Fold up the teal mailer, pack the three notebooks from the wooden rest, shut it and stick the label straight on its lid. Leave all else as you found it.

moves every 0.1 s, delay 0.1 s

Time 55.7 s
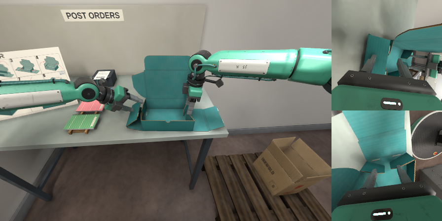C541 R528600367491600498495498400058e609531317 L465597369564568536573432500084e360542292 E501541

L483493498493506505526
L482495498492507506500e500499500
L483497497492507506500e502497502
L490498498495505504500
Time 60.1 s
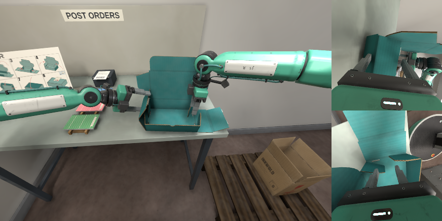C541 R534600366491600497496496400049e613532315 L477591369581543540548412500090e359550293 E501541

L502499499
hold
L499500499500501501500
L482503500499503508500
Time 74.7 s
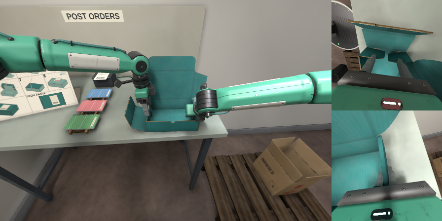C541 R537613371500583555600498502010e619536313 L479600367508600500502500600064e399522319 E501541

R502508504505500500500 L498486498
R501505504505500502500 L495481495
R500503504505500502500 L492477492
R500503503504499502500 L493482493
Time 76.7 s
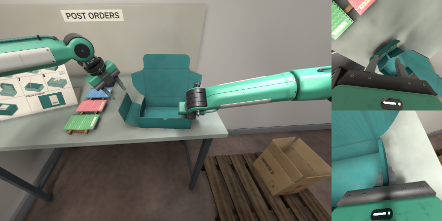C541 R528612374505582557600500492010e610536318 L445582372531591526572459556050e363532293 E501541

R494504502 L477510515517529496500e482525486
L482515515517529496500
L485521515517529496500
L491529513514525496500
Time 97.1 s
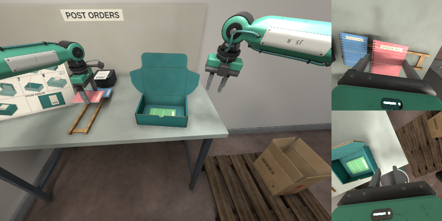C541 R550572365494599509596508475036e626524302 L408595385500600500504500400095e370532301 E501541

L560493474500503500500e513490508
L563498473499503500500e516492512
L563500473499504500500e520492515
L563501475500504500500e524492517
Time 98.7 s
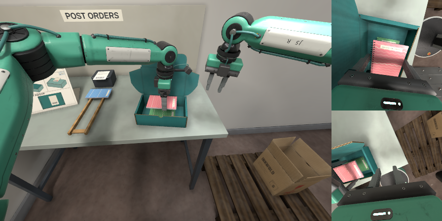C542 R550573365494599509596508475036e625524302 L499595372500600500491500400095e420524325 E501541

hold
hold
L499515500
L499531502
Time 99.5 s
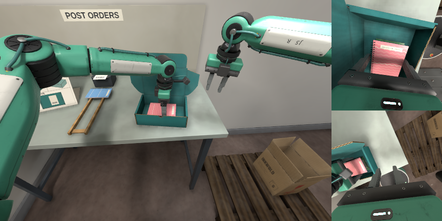C542 R550572365494599509596508475036e625524302 L499610373500600499491499400095e421532328 E501541

L499507499
L499502499500500500500
hold
L500495499
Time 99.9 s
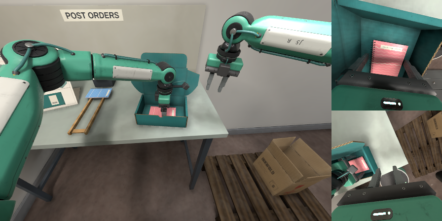C541 R550572365494599509596508475036e625524302 L499613373500600500491500400105e421533329 E501541

L500479499
L498461499
L491451498e492477491
L481455496e485478489
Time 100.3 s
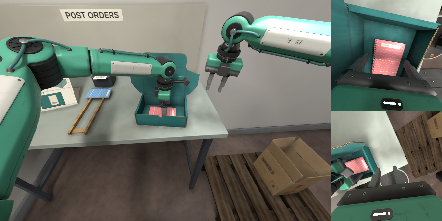C542 R550572365494599509596508475036e625524302 L499605373500600500491500400105e420530327 E501541

L462468495e468485486
L443485493e454494484
L432493494500499500500e445499480
L432495494500499500505e447503478
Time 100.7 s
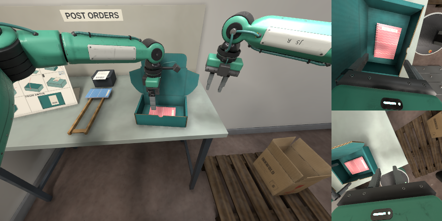C541 R550572365494599509596508475036e625524302 L484592372500600500492500400105e407522321 E501541

L432496496500498500500e450505476
L433497500500497500500e455506475
L437498512500497501500e468508482
L443498526500497501500e481510491
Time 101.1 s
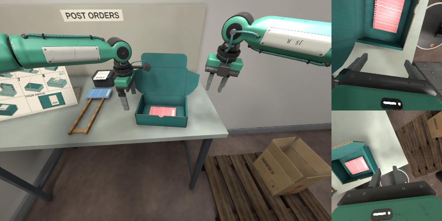C541 R550572365494599509596508475036e626524302 L453591371501600500495500400110e382525309 E501541

L450498541500497500500e496510502
L457498550500497500500e508510510
L461497554500497501500e518511517
L462497555501497501500e524512521
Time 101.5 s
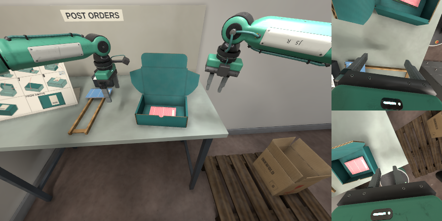C541 R550572365494599509596508475036e626524302 L432591388500600499499499400110e383529311 E501541

L461498555501497500500e530515525
L463502553501497500500e536519527
L473517540e532523524
L485530524502499501500
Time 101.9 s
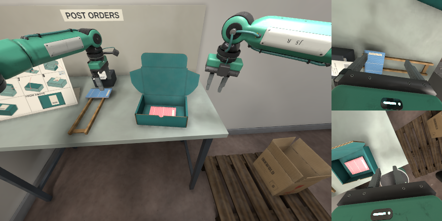C542 R550572365494599509596508475036e626524302 L416591409501600499503499400110e395536320 E501541

L494524510
hold
hold
hold
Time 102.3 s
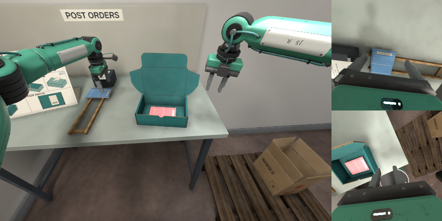C542 R550572365494599509596508475036e626524302 L413599414500600500504500400110e396539321 E501541

hold
hold
hold
L501499499
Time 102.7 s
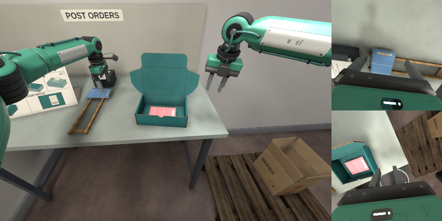C542 R550572365494599509596508475036e626524302 L413599414500600500504500400110e396539321 E501541

hold
hold
hold
L499512502
L498523505
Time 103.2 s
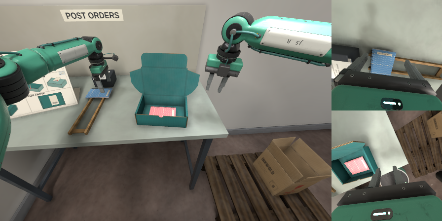C542 R550572365494599509596508475036e626524302 L414599414500600500504500400110e396539322 E501541

L498528506
L498522505500499500500
L499518502
L500512499
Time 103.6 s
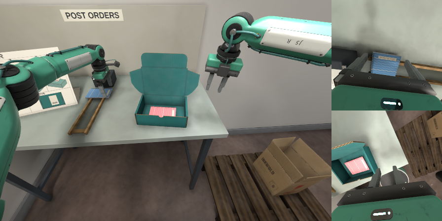C542 R550573365494599509596508475036e626524302 L413610417500600500505500400110e399547324 E501541

L500507498
hold
hold
L501498499500500500475
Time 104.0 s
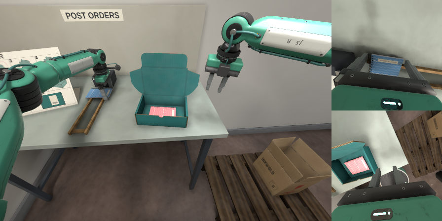C542 R550572365494599509596508475036e626524302 L413613417500600500505500400110e399548324 E501541

hold
L500499498
hold
L500497498
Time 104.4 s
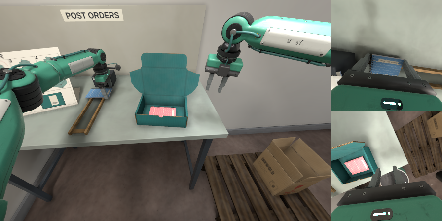C542 R550572365494599509596508475036e625524302 L413613417500600500505500400095e399548324 E501541

L500487497e504494501
L500475495e501487498
L501464491e497482495
L503460487e495480493
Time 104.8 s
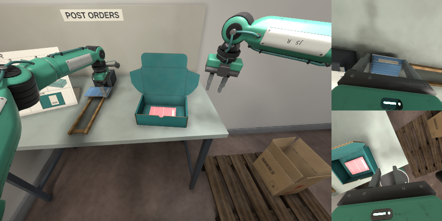C542 R550572365494599509596508475036e626524302 L413607416500600500505500400095e397542323 E501541

L503457485e494479493
L504461486e496481493
L503474491
L501490495
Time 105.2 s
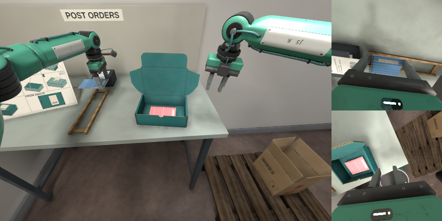C542 R550572365494599509596508475036e626524302 L414592411500600500505500400095e394535320 E501541

hold
hold
L512500483500501500500
L526500466500502500500
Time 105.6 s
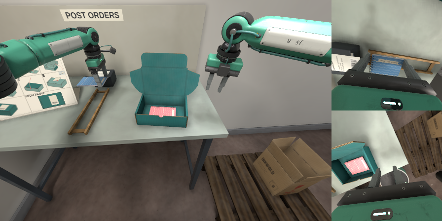C542 R550572365494599509596508475036e626524302 L414590410500600500505500400095e394534319 E501541

L535499454500503500500
L538499450e482488484
L539500450499502500500e487488486
L541501449499503500500e491489489
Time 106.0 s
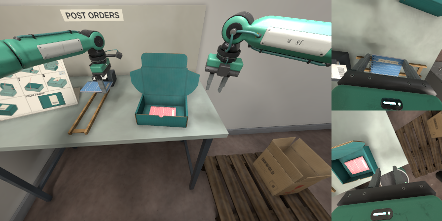C541 R550572365494599509596508475036e626524302 L429590392500600501502501400095e383528310 E501541

L542501450499503500500
L545500453499503500500
L550500462499503500500
L557501472499503500500e525492514
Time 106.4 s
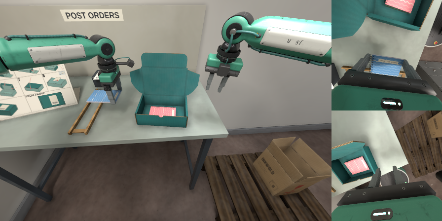C541 R550572365494599509596508475036e626524302 L447591373500600500497500400095e383525309 E501541

L561501484499503500500e537492521
L563500492500503500500e545494524
L564501499e549498525
L564502503500502499500e553501524
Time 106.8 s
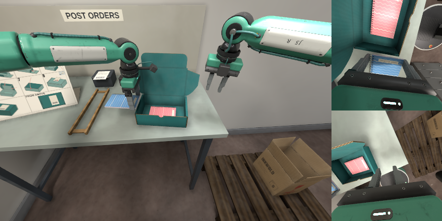C541 R550572365494599509596508475036e625524302 L469591368499600500494500400095e394522315 E501541

L562504505e554504522
L561505504e555506519
L556506503e552507515
L548505503
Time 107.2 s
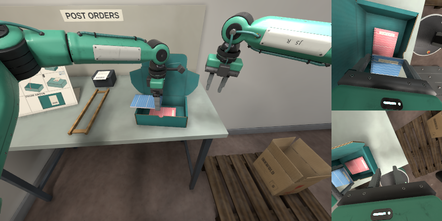C542 R550573365494599509596508475036e625524302 L498594370500600499492499400095e421523325 E501541

L529502501
L509500500
hold
hold
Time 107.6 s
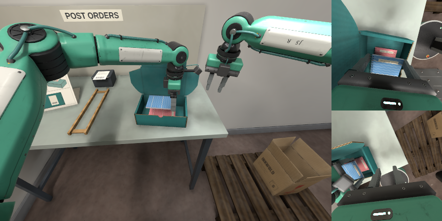C542 R550572365494599509596508475036e625524302 L508595371500600500492500400095e428525327 E501541

hold
hold
hold
L498499499
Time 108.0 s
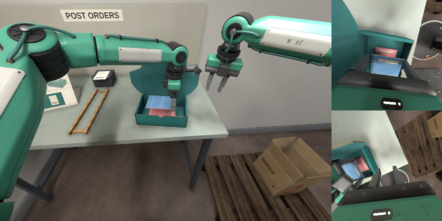C542 R550572365494599509596508475036e625524302 L508595371500600500492500400095e428525327 E501541

hold
hold
hold
L499513500
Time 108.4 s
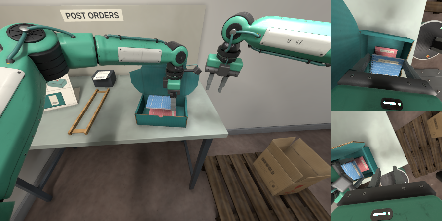C542 R550572365494599509596508475036e625524302 L508595371500600500492500400095e428525327 E501541

L499528501
L499534502e505517506
L499529502
L499521500
